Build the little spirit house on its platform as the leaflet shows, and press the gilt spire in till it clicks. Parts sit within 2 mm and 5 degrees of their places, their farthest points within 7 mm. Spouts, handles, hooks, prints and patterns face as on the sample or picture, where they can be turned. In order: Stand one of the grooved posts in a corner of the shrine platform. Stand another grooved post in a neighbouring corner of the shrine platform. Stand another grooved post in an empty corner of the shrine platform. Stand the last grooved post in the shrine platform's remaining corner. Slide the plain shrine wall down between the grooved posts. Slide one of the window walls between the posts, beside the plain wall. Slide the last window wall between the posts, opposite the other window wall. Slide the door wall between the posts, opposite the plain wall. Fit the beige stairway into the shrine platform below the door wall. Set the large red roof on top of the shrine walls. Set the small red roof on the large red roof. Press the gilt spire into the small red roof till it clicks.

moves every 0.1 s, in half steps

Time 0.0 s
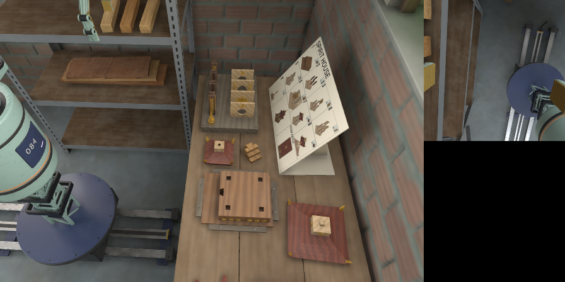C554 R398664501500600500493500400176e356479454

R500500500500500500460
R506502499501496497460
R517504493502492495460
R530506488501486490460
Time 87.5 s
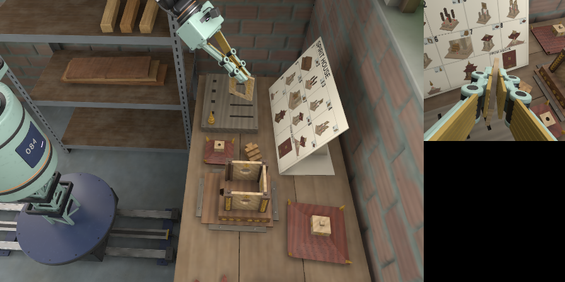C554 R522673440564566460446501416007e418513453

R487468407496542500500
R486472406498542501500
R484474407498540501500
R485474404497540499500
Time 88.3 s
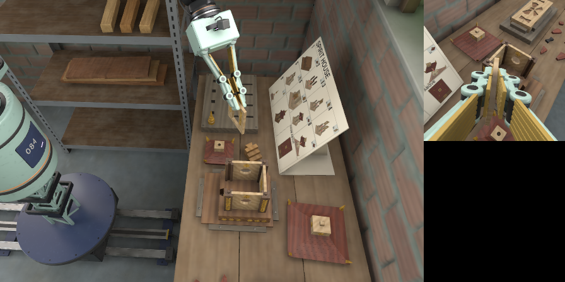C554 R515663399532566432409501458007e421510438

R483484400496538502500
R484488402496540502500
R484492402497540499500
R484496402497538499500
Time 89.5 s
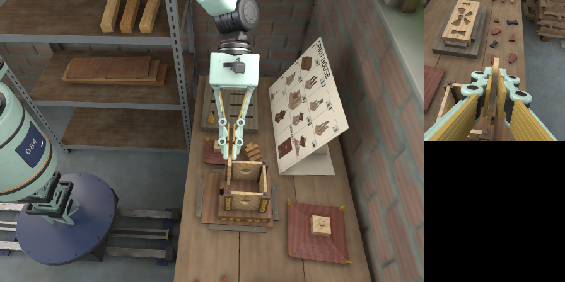C554 R509666361494565424400500507007e436522418

hold
hold
R500512500
R500526500
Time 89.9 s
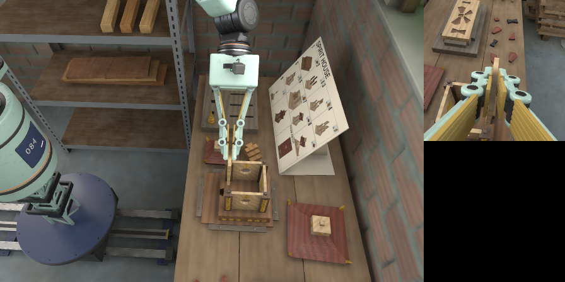C554 R509667361494566425400500507007e437522417

R502532499
R501530502
R501524502
R500518500
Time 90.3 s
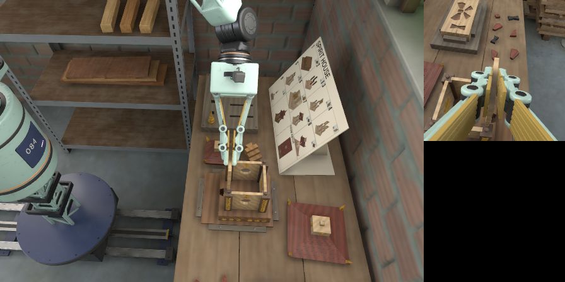C554 R510673361494565424400499507007e440526418

R499514498
R500512500
R500508500
hold
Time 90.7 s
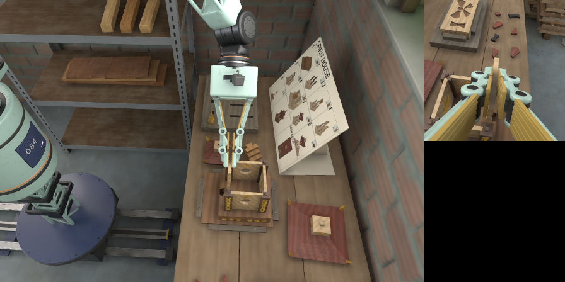C554 R509675361494565425400500507007e441527418

hold
hold
R500514500
R500530500
R500542500
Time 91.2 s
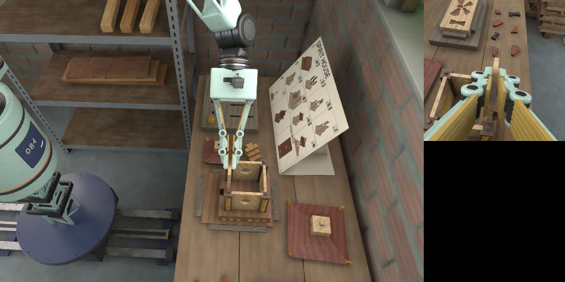C554 R509679361494566425400500507007e443529418

R500544500
R500546500
R500548500
R500548500
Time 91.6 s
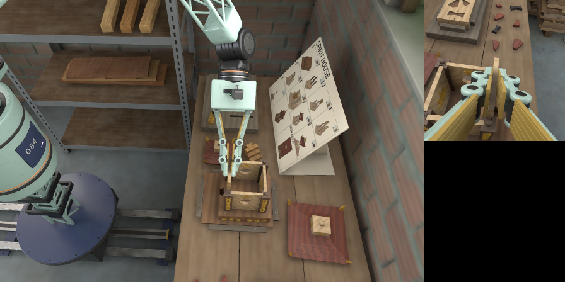C554 R509689361494565424400500507007e447536419

R500546500
R500542500500498500500
R500534500
R500526500
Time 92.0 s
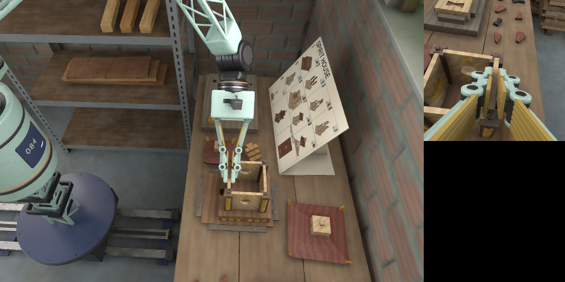C554 R510698361495565424400499507007e452542419

R499516498
R499508498
hold
R500504500502500499500
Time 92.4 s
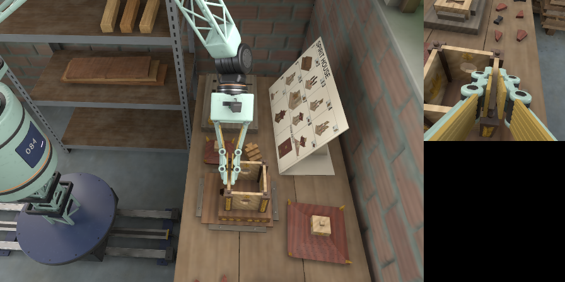C554 R509699361495565424400500506007e452544419

hold
hold
R500500500500500500500
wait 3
R500500500500500500519
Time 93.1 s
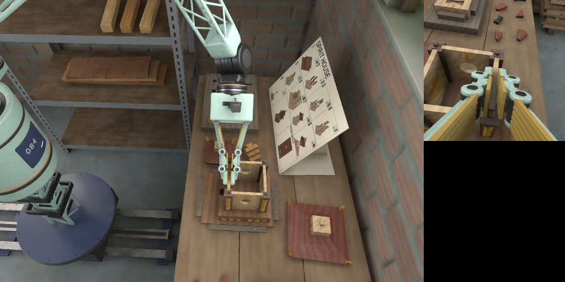C554 R509699361495565424400500506007e452543419

hold
hold
hold
hold
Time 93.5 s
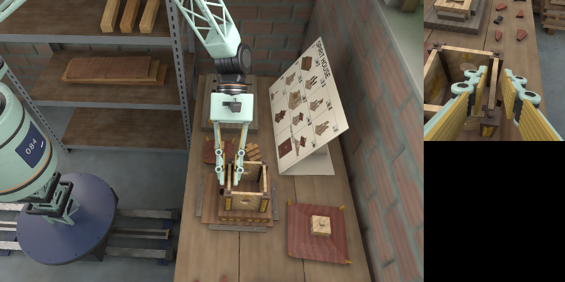C554 R509699361495565424400500506026e452543419

hold
hold
hold
R502480508501498502500
R503460519501494502500
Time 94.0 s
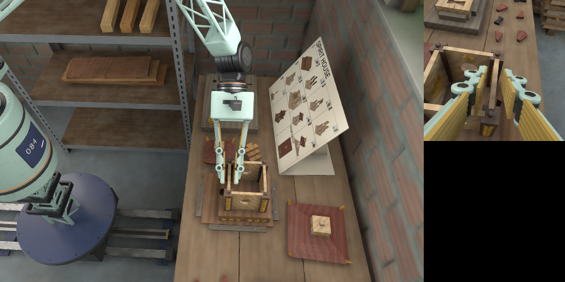C554 R510697362496565424400499505026e451542420

R505448527502484504500
R508450528504474507536
R509460525503468510500
R510472522504462512500
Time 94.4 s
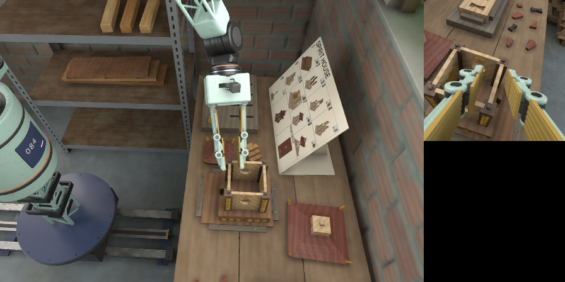C554 R511687368508567426401494484046e444531422

R513482520505458513500
R511482517505458513500
R512486518505458513500
R512488518507458512500
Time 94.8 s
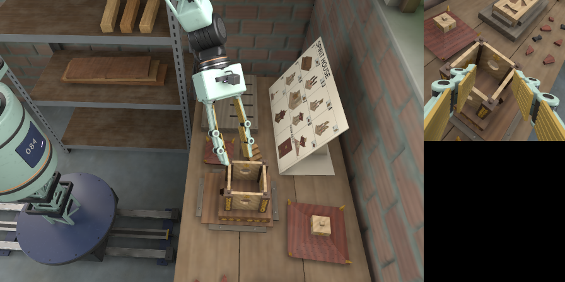C554 R514684372524570433413485454062e437522422

R513490520507456512500
R513490520505456513500
R514494522505456513500
R514494522507456512500
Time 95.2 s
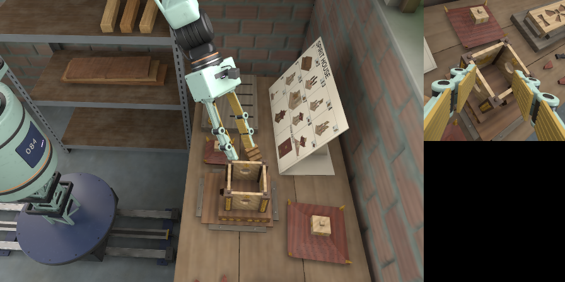C554 R517682377537575445435479427062e430515418

R513494520506456511500
R514496522504456512500
R515498524504454512500
R516498521504454512500
